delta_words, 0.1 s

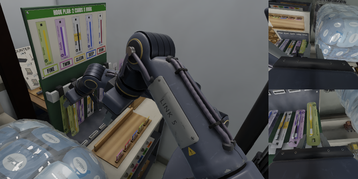R -236 446 570, -55 77 32, -50 0 -86, 45. L -41 306 334, -35 92 20, -50 0 -86, 17. Base. Camera 721, 4 54 84, 100 -8 0

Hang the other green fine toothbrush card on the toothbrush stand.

R left 11 down 4 away 6 tipleft 1 close 7 L right 0 B500500500
